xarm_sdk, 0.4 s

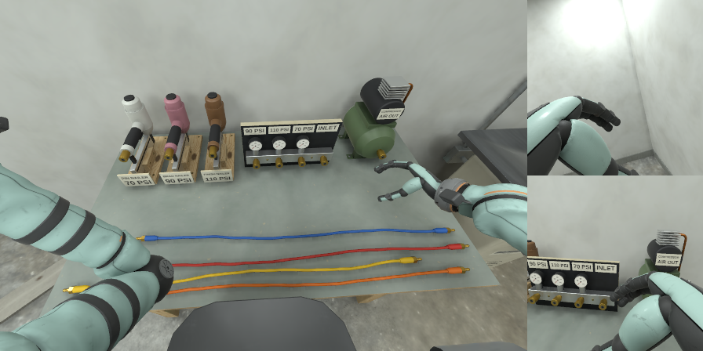R 382 -301 229, 26 67 -70, 96 -24 12, 65, tips 13 -1 105, 20 75 106, 5 79 105. L 349 493 377, 56 46 -69, 18 -88 -44, 65, tips 13 1 105, 20 -76 106, 5 -79 105. Base. Head -3 49. Camera 90 -6 642, 62 -3 -78, -5 -100 0
right.set_servo_cartesian([382.3, -301.0, 229.4, 170.4, -45.0, 82.6])
right.set_gripper_position(688)
right.move_thumb(12.9, -0.6, 104.6)
right.move_index(19.8, 75.5, 105.6)
right.move_middle(5.3, 78.9, 105.3)
left.set_servo_cartesian([348.9, 493.2, 376.9, -147.1, -35.2, -9.1])
left.set_gripper_position(687)
left.move_thumb(12.9, 0.6, 104.6)
left.move_index(19.8, -75.5, 105.6)
left.move_middle(5.3, -78.8, 105.3)
base.move(0.0, 0.0, 0.0)
head.move(-3.1, 49.0)

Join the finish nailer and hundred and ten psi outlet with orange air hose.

right.set_servo_cartesian([381.6, -332.1, 211.2, 161.7, -35.0, 88.0])
right.set_gripper_position(331)
right.move_thumb(12.8, 18.2, 104.5)
right.move_index(19.8, 61.5, 105.6)
right.move_middle(5.2, 60.4, 105.4)
left.set_servo_cartesian([366.3, 488.0, 350.2, -142.9, -23.9, -23.4])
left.set_gripper_position(330)
left.move_thumb(12.8, -18.1, 104.5)
left.move_index(19.8, -61.5, 105.6)
left.move_middle(5.3, -60.3, 105.3)
base.move(0.1, 0.0, 0.0)
head.move(-2.9, 49.0)
